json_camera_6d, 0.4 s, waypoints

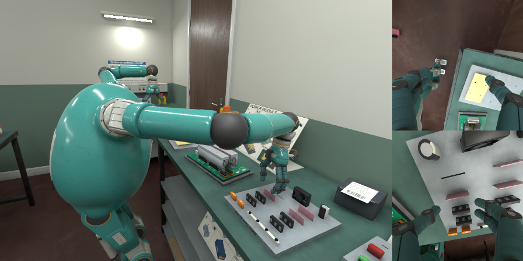R 271 196 719, -16 95 25, 24 29 -93, 64, tips 0 -41 145, 12 39 147, -12 40 147. L -281 -151 1286, -3 95 31, 83 -14 54, 105, tips 0 62 145, 12 -61 147, -12 -61 147. Base. Camera 482, 2 -95 -31
{"right": {"position": [0.271, 0.196, 0.719], "rotation": [0.958, 0.084, 0.276, 0.242, 0.287, -0.927], "gripper": 0.064, "thumb": [0.000, -0.041, 0.145], "index": [0.012, 0.039, 0.147], "middle": [-0.012, 0.040, 0.147]}, "left": {"position": [-0.281, -0.151, 1.286], "rotation": [-0.555, -0.273, 0.786, 0.831, -0.144, 0.537], "gripper": 0.105, "thumb": [0.000, 0.062, 0.145], "index": [0.012, -0.061, 0.147], "middle": [-0.012, -0.061, 0.147]}, "base": [0.000, 0.000, 0.000]}

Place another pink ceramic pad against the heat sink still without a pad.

{"right": {"position": [0.272, 0.229, 0.730], "rotation": [0.955, 0.082, 0.284, 0.250, 0.286, -0.925], "gripper": 0.063, "thumb": [0.000, -0.040, 0.145], "index": [0.012, 0.040, 0.147], "middle": [-0.012, 0.039, 0.147]}, "left": {"position": [-0.281, -0.151, 1.286], "rotation": [-0.555, -0.273, 0.786, 0.831, -0.144, 0.537], "gripper": 0.106, "thumb": [0.000, 0.061, 0.145], "index": [0.012, -0.061, 0.147], "middle": [-0.012, -0.061, 0.147]}, "base": [0.000, 0.000, 0.000]}
